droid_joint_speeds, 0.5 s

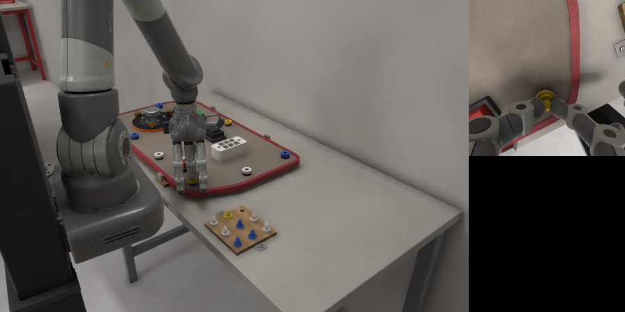R joints -55 10 -22 141 -11 40 137, 327 155 927, -3 -10 -99, -40 -91 11, 5, tips 0 -15 175, 30 94 177, 0 13 178, -30 94 177. Torso joints 762. Base. Camera -52 -757 1516, 43 76 -48, 86 -50 -2

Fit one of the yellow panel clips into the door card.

[0.00, -0.09, -0.02, -0.01, -0.08, 0.11, -0.01, 0.82, 0.000, -0.043, 0.005, 0.000, 0.029, -0.017, 0.000, 0.048, 0.005, 0.000, 0.024, -0.012, 0.000, 0.000, 0.000, 0.000]
